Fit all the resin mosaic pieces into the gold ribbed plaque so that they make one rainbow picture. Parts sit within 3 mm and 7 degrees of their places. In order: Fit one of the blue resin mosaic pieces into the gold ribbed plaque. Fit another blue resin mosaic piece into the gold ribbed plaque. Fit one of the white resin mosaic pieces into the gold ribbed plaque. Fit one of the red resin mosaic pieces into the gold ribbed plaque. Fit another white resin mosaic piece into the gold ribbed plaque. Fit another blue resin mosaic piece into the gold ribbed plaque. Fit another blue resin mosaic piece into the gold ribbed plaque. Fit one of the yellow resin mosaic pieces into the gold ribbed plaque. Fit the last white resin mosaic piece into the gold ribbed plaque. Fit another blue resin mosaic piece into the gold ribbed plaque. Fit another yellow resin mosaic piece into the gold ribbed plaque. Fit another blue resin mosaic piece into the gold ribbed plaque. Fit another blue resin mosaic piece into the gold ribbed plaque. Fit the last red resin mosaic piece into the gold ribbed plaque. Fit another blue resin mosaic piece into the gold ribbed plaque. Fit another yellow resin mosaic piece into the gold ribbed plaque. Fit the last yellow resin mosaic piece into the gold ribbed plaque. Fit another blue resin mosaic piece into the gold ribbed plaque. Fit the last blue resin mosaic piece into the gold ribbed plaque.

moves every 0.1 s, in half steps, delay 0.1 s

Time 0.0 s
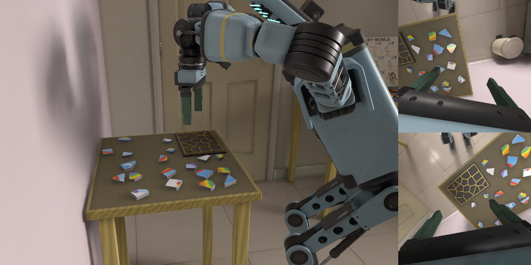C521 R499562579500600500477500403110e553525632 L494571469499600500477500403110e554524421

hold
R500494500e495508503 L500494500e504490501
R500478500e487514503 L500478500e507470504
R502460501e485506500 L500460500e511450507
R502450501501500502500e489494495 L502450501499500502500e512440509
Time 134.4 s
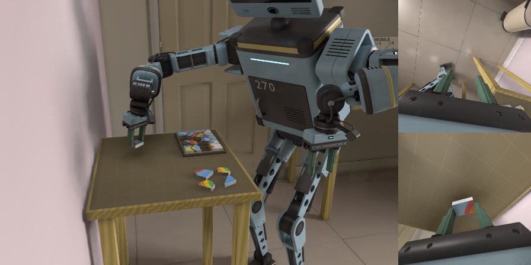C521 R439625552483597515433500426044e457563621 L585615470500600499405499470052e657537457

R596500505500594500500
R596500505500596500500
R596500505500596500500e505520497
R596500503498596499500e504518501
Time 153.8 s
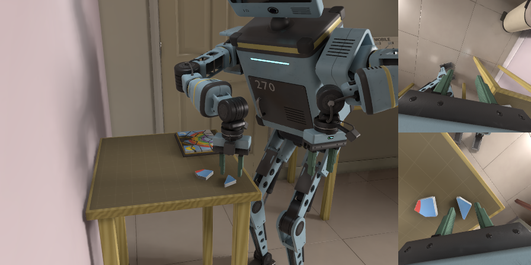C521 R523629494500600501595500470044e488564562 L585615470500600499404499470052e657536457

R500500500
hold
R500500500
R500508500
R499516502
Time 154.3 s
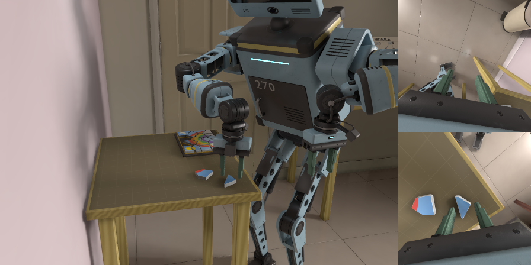C521 R523629493499600500596501472044e489564562 L585615470500600499404499470052e657536457

R499518502
R500514500
R500508500
R500504500500500500482
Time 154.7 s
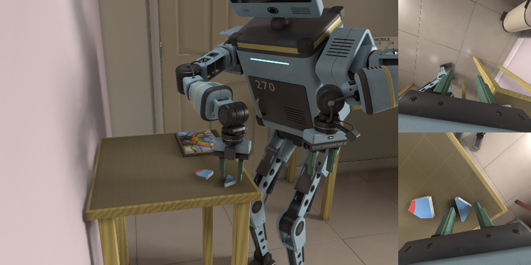C521 R523632493499600500596501471044e489565562 L585615470500600499404499470052e657536457

hold
hold
hold
R500498500
R500490500
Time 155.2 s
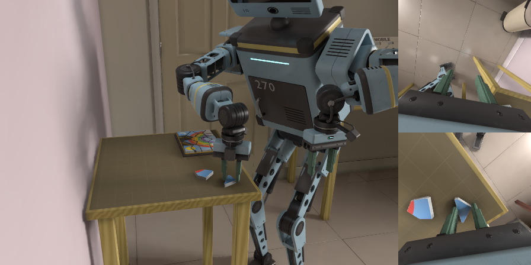C521 R523633493499600500596501471031e489566562 L585615470500600499405499470052e657536457

R499480502500502500500
R493476511500510500500
R485476525501520498500
R476478545501536498500
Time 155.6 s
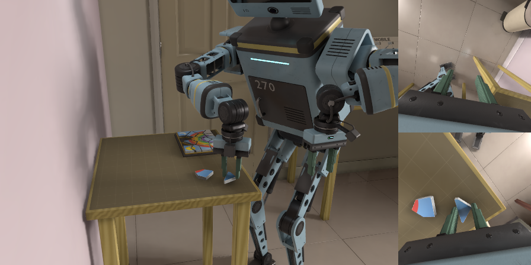C521 R522629495499600500594501467031e486563564 L585615470500600499404499470052e657536457

R467480562500550500500
R457484577500564500500
R450488588502572499500
R448494594502576499500
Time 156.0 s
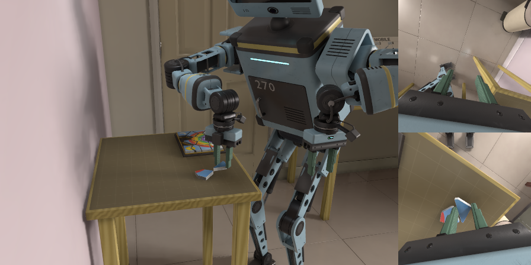C521 R516625507499600499578500437031e476562573 L585615470500600499404499470052e657536457

R448498594502578501500
R448500594500578500500
R448500596500578500500
R448500596502578499500
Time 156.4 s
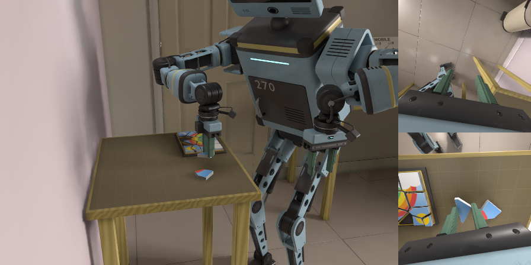C521 R504624527500600500531500405031e464563593 L585615470500600499405499470052e657537457

R448500594502578499500
R448502594500578500500e480496606
R449506592500576500500e486490608
R456510579502564501500e494494594
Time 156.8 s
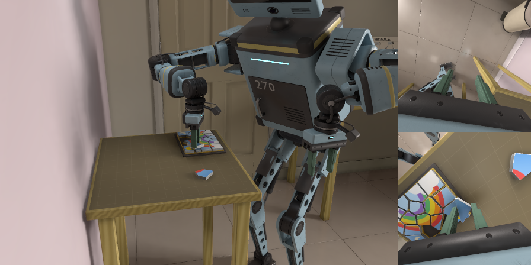C521 R493624548500600500473500404031e457563617 L585615470500600499405499470052e657537457

R465510561502550501500
R477510541502536501500
R487508526500522500500
R493504511500510500500
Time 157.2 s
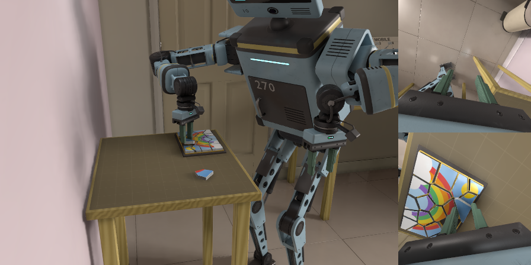C521 R485627562500600500437500422031e457563634 L585615470500600499404499470052e657537457

R497502503
hold
hold
R500506500
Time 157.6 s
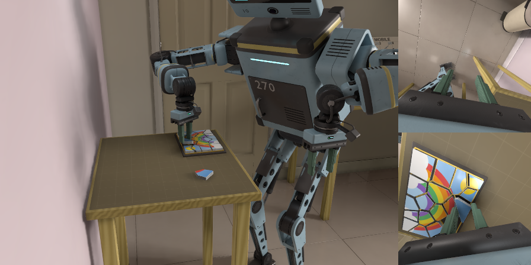C521 R484627563500600500434500425031e457563635 L585615470500600499405499470052e657537457

R502512501
R502514501
R500510500
R500508500
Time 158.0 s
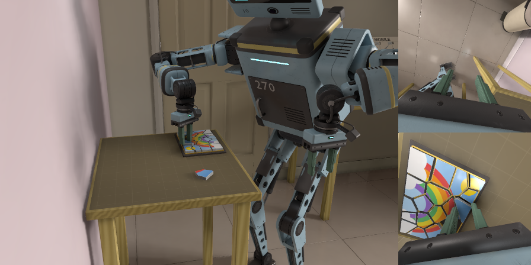C521 R484630564500600500434500425031e457564635 L585615470500600499404499470052e657537457

R500506500
hold
hold
hold
R500500500500500500510
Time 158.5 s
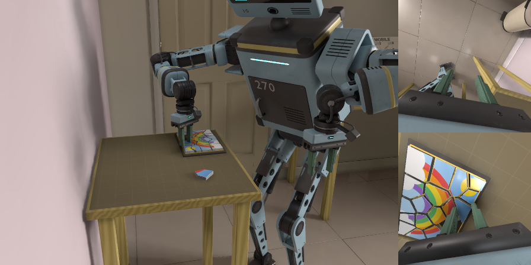C521 R484631564500600500434500425031e457564635 L585615470500600499404499470052e657537457

R500500500500500500506
hold
hold
R500496500
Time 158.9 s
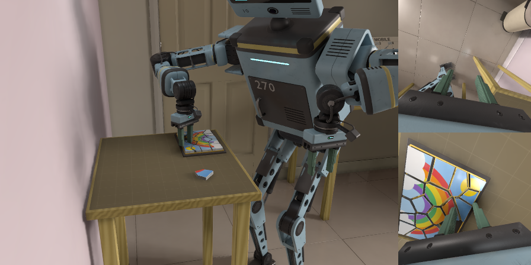C521 R484631564500600500434500425037e457564635 L585615470500600499404499470052e657537457

R500488500
R502482492500494500500
R506482479500482500500
R511484457500464500500
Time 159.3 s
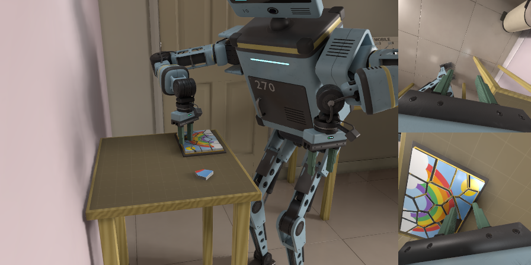C521 R484628562500600500437500422037e457564635 L585615470500600499404499470052e657537457

R517486438500446500500
R522488419500430500530
R526492401500414500500
R529496392500406500500e515490388
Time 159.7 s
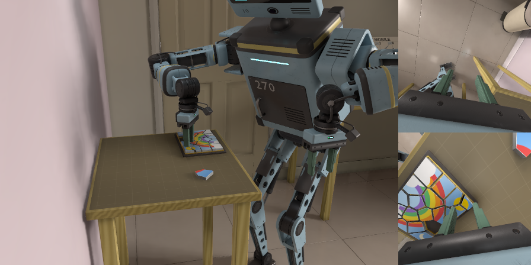C521 R488625548500600500477500403045e457563621 L585615470500600499404499470052e657537457

R530500388498404499500
R529504390498404499500
R529508390500402500500
R527512400499412502500
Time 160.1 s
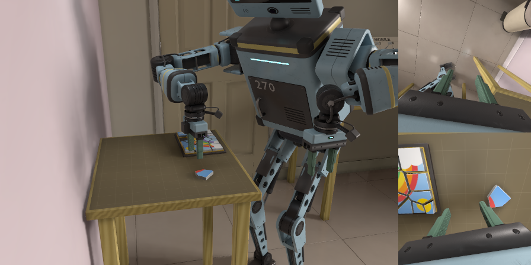C521 R495625523500600501547500412067e462562596 L585615470500600499405499470052e657537457

R524518417498426499500
R516518440498444499500
R510514461498464499500
R506508479499480502500
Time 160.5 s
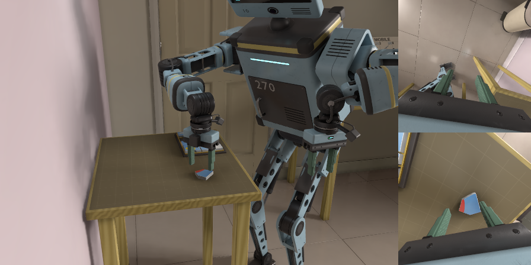C521 R500629506500600501585500447067e472563578 L585615470500600499404499470052e657537457

hold
hold
hold
hold
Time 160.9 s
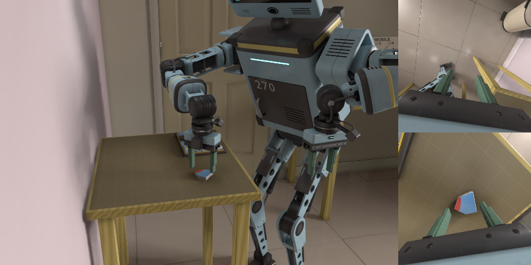C521 R500629505499600501587501450067e473563577 L585615470500600499404499470052e657537457

R500508500
R500516500
R500518500
R500514500498500499500
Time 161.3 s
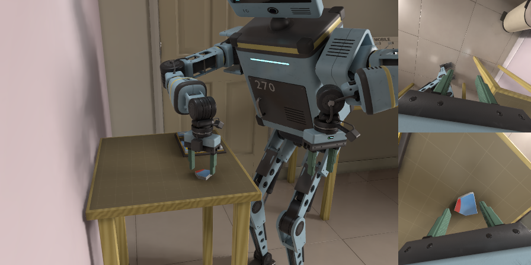C521 R500631505499600501587501450067e473564577 L585615470500600499404499470052e657537457

R500510500
R500506500500500500482
hold
hold
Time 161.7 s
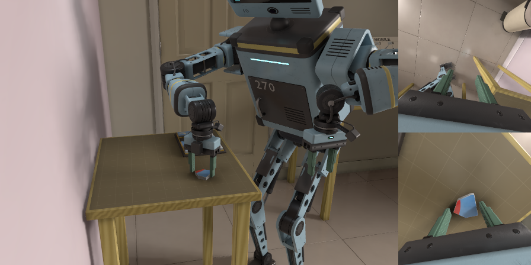C521 R500633505499600500587500450054e474565577 L585615470500600499405499470052e657537457

hold
R500498500
R500490500500500500495
R499480502500502500500
R496476514500512500500
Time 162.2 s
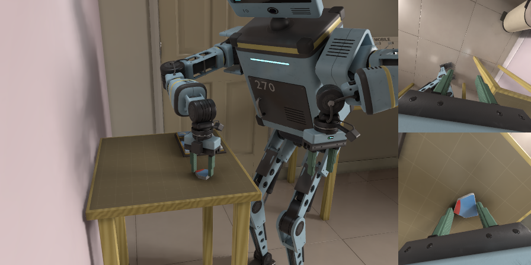C521 R500632505499600500587500450053e474565577 L585615470500600499405499470052e657537457

R493476527500524500500
R490478547501542498500
R487480565501560498500
R482484584500576500500
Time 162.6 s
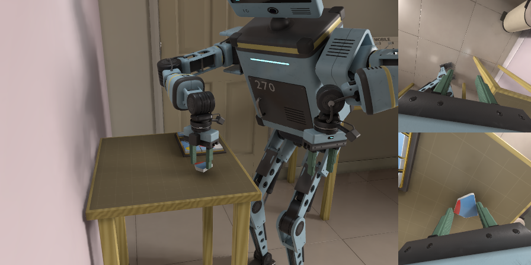C521 R499627511500600500576500435053e469563582 L585615470500600499404499470052e657537457

R479488596500588500500
R479494602501594498500e463498594
R478496604501594498500
R478498604502594499500
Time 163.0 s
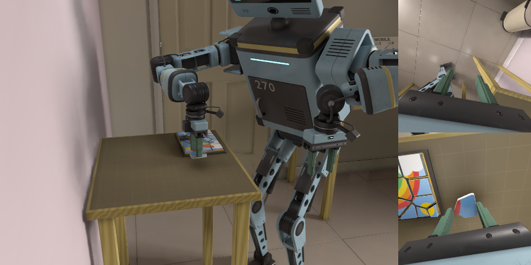C521 R494625531500600499523499403053e461562601 L585615470500600499405499470052e657537457

R479500602502594499500
R479500600502594501500
R479500602502594501500
R479504602500592500500e506496611
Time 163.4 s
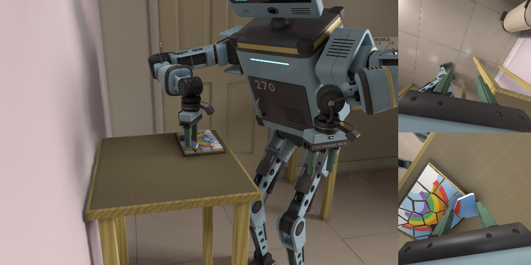C521 R490624553500600500454500411053e457563624 L585615470500600499404499470052e657537457

R479506600500590500500e512488611
R483510587502580501500
R486510567502564501500
R490510545500544500500
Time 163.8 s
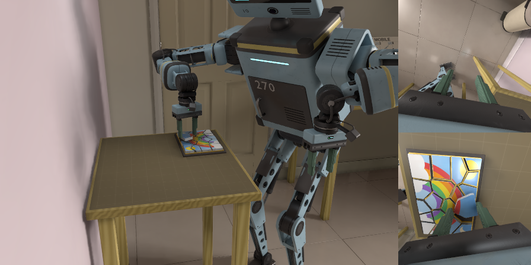C521 R485626574500600500409500458053e459562647 L585615470500600499404499470052e657537457

R495508528500526500500
R496504514500512500500
hold
hold
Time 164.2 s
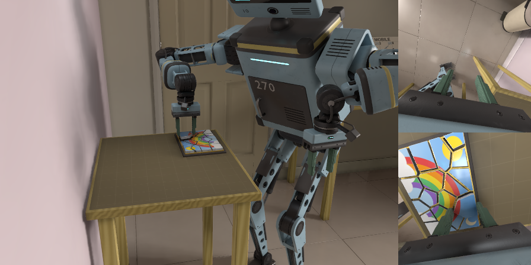C521 R484628582500600500402500480053e461562655 L585615470500600499405499470052e657537457

hold
R502506501
R502510499
R501512498
R500510500
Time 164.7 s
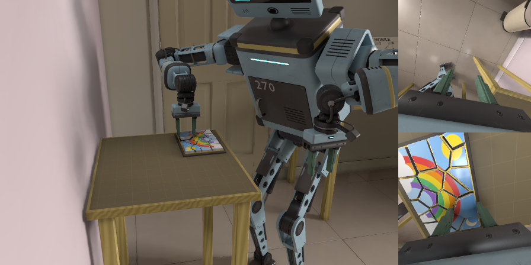C521 R484629581500600500402500480053e461562655 L585615470500600499404499470052e657537457

R500508500
R500506500
R500504500
hold
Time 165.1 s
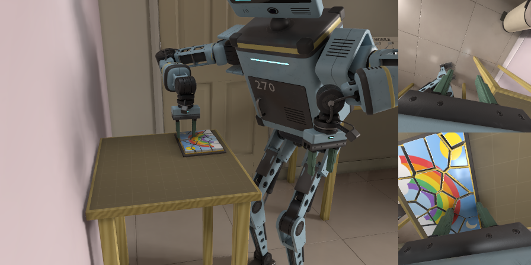C521 R484631581500600500402500480053e461563655 L585615470500600499404499470052e657537457

hold
R500500500500500500510
R500500500500500500505
hold
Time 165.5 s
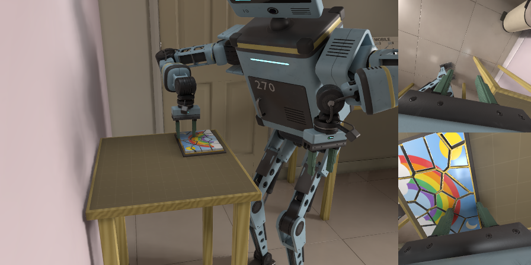C521 R484631581500600500402500479061e461563655 L585615470500600499404499470052e657537457

R500492500
R500482500
R497470503500502500500
R492458508500504500520
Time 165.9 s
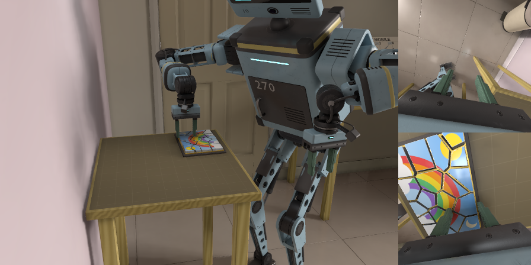C521 R484629581500600500402500479058e461562655 L585615470500600499404499470052e657537457

R480446522500512500500
R468438535500518500528
R456438550500526500500
R446444562502532501500
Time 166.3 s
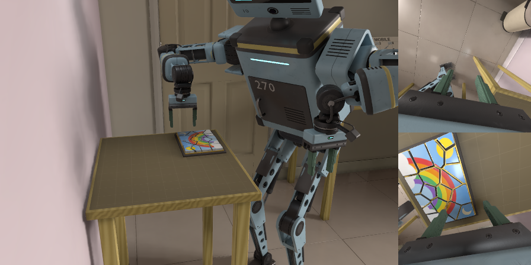C521 R480618586500600500401500488089e463557662 L585615470500600499404499470052e657537457

R446456562502532501500
R452468556500530500500
R464480540500522500500
R477490525500514500500
